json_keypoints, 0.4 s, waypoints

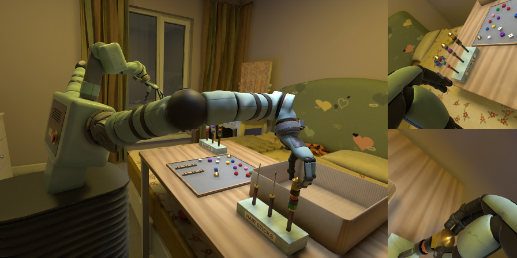R 388 -686 972, -1 0 -100, -49 -87 0, 26, tips 12 20 104, 18 58 105, 4 59 105. L 530 240 1078, 0 0 -100, -77 64 0, 81, tips 13 10 103, 18 -89 104, 3 -90 105. Base. Camera -140 -858 1209, 66 71 -23, 74 -67 5
{"right": {"points": [389.3, -685.8, 1091.9, 399.7, -665.5, 971.8, 377.0, -705.7, 971.9], "thumb": [12.0, 19.8, 104.1], "index": [18.0, 58.5, 104.8], "middle": [3.8, 58.7, 105.3]}, "left": {"points": [530.0, 240.0, 1197.5, 491.4, 271.9, 1077.5, 568.7, 207.6, 1077.6], "thumb": [12.8, 10.3, 103.3], "index": [17.8, -89.0, 104.3], "middle": [3.4, -89.5, 105.2]}, "base": [0.0, 0.0, 0.000]}

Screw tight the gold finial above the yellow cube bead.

{"right": {"points": [389.0, -685.7, 1092.2, 398.5, -662.6, 972.2, 377.6, -708.2, 972.3], "thumb": [12.8, 17.9, 104.1], "index": [18.0, 60.5, 104.8], "middle": [3.8, 60.9, 105.3]}, "left": {"points": [529.9, 240.1, 1197.6, 491.3, 272.0, 1077.6, 568.6, 207.7, 1077.7]}, "base": [0.1, 0.0, 0.000]}
